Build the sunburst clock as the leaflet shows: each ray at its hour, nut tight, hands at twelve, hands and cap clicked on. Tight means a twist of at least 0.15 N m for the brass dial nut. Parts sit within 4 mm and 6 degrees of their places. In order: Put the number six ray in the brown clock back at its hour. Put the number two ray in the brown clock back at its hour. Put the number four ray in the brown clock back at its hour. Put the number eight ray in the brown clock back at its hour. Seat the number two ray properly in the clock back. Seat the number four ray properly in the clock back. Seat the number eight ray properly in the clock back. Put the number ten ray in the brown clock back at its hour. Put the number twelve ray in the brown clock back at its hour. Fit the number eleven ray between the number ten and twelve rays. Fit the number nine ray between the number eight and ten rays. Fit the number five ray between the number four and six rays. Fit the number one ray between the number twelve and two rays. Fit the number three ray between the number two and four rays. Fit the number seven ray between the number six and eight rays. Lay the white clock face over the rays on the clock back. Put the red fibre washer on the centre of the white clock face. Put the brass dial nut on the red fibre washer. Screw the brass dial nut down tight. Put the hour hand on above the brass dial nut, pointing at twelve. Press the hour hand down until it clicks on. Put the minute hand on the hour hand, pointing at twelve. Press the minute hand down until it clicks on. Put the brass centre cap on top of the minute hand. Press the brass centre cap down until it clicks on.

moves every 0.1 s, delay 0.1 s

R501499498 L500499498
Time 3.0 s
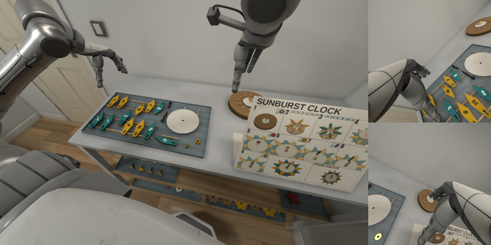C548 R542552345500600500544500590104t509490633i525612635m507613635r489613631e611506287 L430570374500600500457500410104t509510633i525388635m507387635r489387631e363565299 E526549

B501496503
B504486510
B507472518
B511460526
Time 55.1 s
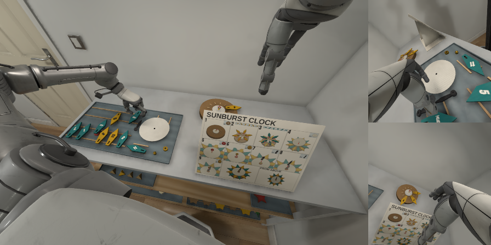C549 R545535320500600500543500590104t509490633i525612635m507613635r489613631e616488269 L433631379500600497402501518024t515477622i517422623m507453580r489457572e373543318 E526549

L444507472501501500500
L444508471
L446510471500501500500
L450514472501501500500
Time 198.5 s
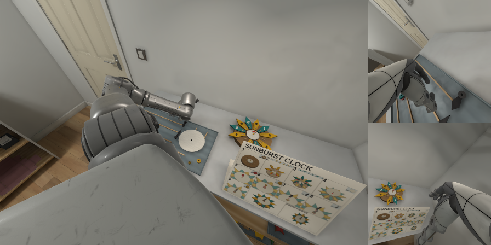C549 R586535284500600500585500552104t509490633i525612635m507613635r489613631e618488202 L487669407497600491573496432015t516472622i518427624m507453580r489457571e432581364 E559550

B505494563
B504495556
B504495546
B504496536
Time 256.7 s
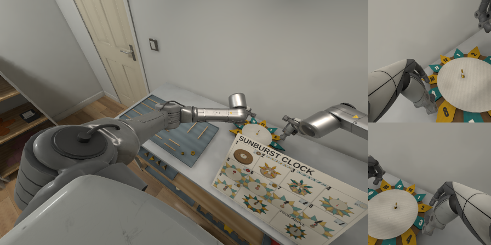C548 R628638357489599509565500576017t516528622i518574624m507547580r489544572e636555254 L589651390510599491432500427020t516474622i517424623m507453580r489457572e482597349 E535548

L445486507500525501500
L439496507500527501500
L437501507500527501500
L438503507500526501500
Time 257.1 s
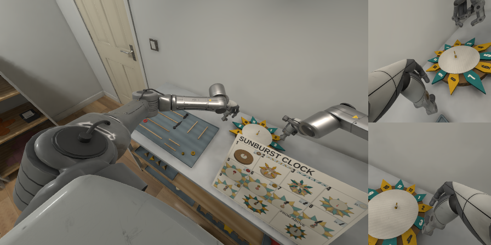C548 R629639357489599509565500576017t516528622i518574624m507547580r489544572e637555253 L566647392505599490410500456021t515475622i517424623m507453580r489457572e460588358 E535548

L438503507500524500500
L438502507500522500500
L438502507501521501500
L438502506501519501500
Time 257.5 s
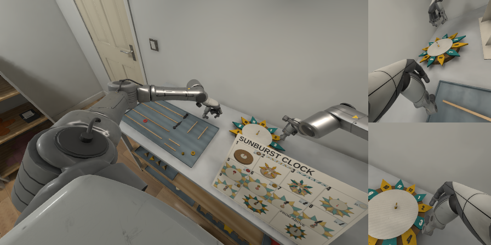C548 R629639357489599509565500576017t516528622i518574624m507547580r489544572e637556253 L539649396501600492401500490021t515475622i517424623m507453580r489457572e439579360 E535548

L438501506500517500500
L438501506500515500500
L438501507501513501500e474491493
L438502506501511501500e476491493
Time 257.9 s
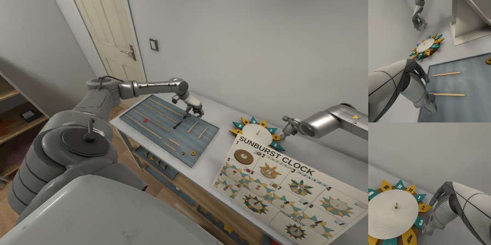C548 R629639357489599509565500576017t516528622i518574624m507547580r489544572e637556253 L513650399499600494401500514021t515475622i517424623m507453580r489457572e424574357 E535548

L438502506500509500500e476493491
L438503506500507500500
L438503506501506500500
L438504507501505500500
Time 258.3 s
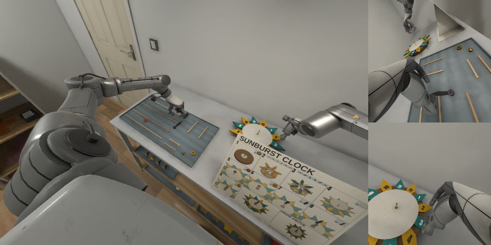C548 R629638357489599509565500576017t516528622i518574624m507547580r489544572e637555253 L486651402499600496404500527021t515475622i517424623m507453580r489457572e411570352 E535548

L438505507501504500500
L438506506501503501500e487497492
L439508506501502501500e490498493
L441510506501502500500e494503494
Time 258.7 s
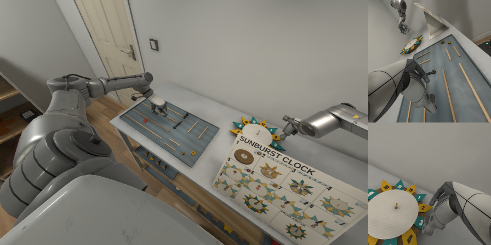C548 R629638357489599509565500576017t516528622i518574624m507547580r489544572e637555253 L459654405500600498405500532021t515475622i517424623m507453580r489457572e402568347 E535548

L445514505501501500500e498509496
L452516504501501500500e503512498
L468517502
L484515500501500501500
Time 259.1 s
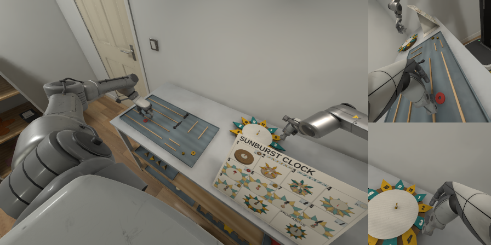C548 R629638357489599509565500576017t516528622i518574624m507547580r489544572e637556254 L436661408501600500406501534021t515475622i517424623m507453580r489457572e400570344 E535548

L494508500
L499501499
hold
hold
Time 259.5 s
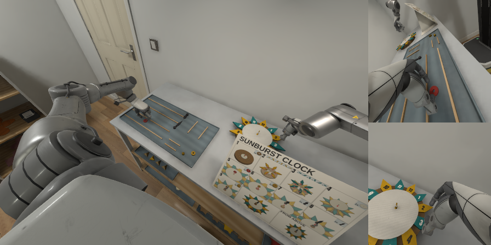C548 R629639357489599509565500576017t516528622i518574624m507547580r489544572e637556253 L434664408500600500406500534021t515475622i517424623m507453580r489457572e401573344 E535548

hold
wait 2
L502498498
hold
hold
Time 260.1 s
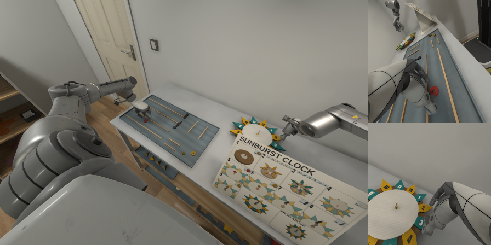C548 R629639357489599509565500576017t516528622i518574624m507547580r489544572e637556253 L434664408500600500406500534021t515475622i517424623m507453580r489457572e401573344 E535548

hold
L500506498
L500513498
L500513499
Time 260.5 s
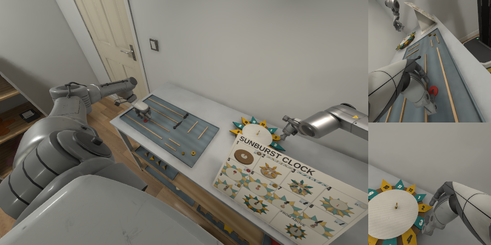C548 R629638357489599509565500576017t516528622i518574624m507547580r489544572e637556254 L434666408500600500406500534021t515475622i517424623m507453580r489457572e401574344 E535548

L500509499
L500504498
hold
Li499499501
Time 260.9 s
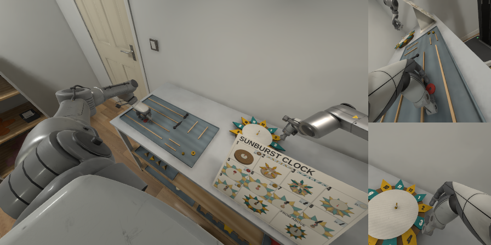C548 R629639357489599509565500576017t516528622i518574624m507547580r489544572e637556254 L434669408500600500406500534021t515475622i517424623m507453580r489457572e403577345 E535548

hold
R500498499 Lt500498500i500501501
R500490499 Lt501495500i501504501
R500478499 L500500498
R499462499 L499495498t501495500i500504500
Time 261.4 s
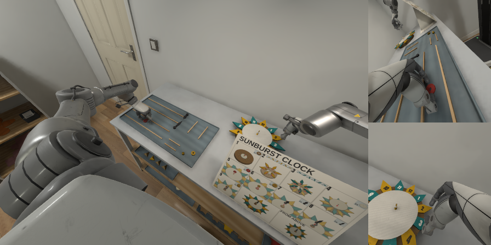C548 R629636357489599509565500576017t516528622i518574624m507547580r489544572e637555254 L434669408500600500406500534017t516472622i518425623m507453580r489457572e403577345 E535548

R500449498 L498487498t501495500i500505500
R500445498 L499473499500500500500t501495500i500505500
R500448497 L500462498t501495500i501505500
R500461498 L501460498t501495500i501505500e490475499
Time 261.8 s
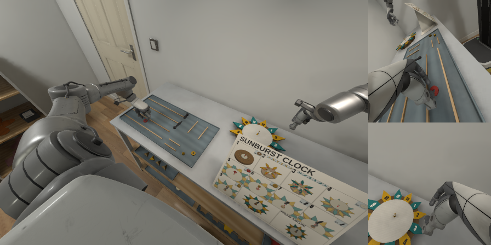C548 R629615357490599510565500576017t516528622i518574624m507547580r489544572e640544250 L434662408500600500406500534008t517466622i518431624m507453580r489457572e401573344 E535548

R500476498 L501465498t501495500i501505500e494478502
R501490499 L501483499t501496500i500505500
L500501499t501495500i500505500
R500499499 L500505499i500505500
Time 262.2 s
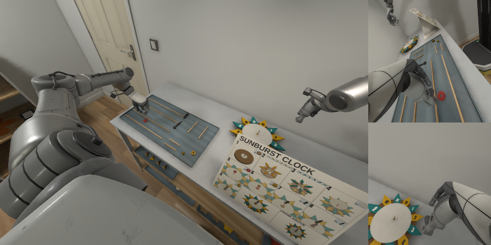C548 R629606357489599509565500576017t516528622i518574624m507547580r489544572e640538250 L434651408500600500406500534000t518460622i519437624m507453580r489457572e396564343 E535548

Lt501496500i501505500
Lt501496500i501505500
Lt500498500i500502499r500500499
Lt501495498i501505497m500500498r500500497
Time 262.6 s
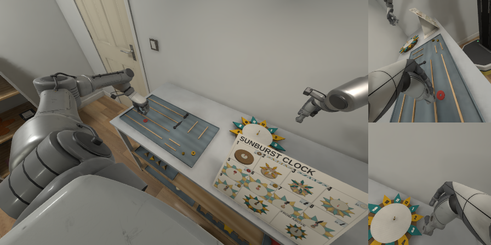C548 R629606357489599509565500576017t516528622i518574624m507547580r489544572e640538249 L434652408500600500406500534000t519456622i520442624m507453580r489457572e397565343 E535548

Lt500497499i500504498m500500496r500500497
R501500499 Lt500497499r500500497
R502500498 Lm500500497r500500497
Lm500500497r500499497
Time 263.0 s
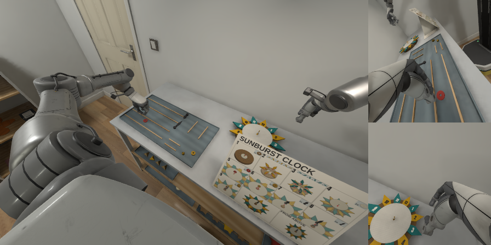C548 R629606357489599509565500576017t516528622i518574624m507547580r489544572e640538249 L434652408500600500406500534000t519455622i519443624m507453577r489457568e397565343 E535548

hold
Li501502499
hold
B500500497
B499502489
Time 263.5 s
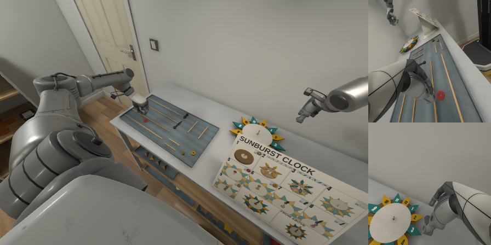C548 R629606357489599509565500576017t516528622i518574624m507547580r489544572e640538249 L434652408500600500406500534000t519455622i520443624m507453574r489456566e397565343 E535548

B498506479
B497509468
B496511457
Lt500498499 B495513447
